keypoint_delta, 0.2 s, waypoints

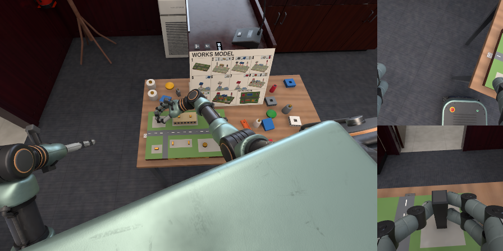R -154 739 443, -82 57 -1, -2 -2 100, 10, tips 0 -14 144, 12 14 146, -12 14 146. L -387 525 182, -17 89 42, 92 0 38, 126, tips 0 75 145, 12 -74 147, -12 -74 147. Base. Camera 830, 0 89 46, 100 0 0

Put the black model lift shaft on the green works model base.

R500499500500500508501501492t500501500i500499500m500499499 L500500500500500500500500500 B500500500
